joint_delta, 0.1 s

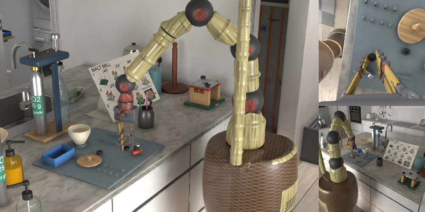R joints -34 6 36 99 0 39 103, 448 282 70, 0 0 -100, 93 37 0, 26. Torso joints 254. Base. Camera -794 1714 990, 56 -75 -36, -80 -60 0

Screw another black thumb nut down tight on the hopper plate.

R541472504529500496404491 B500500500
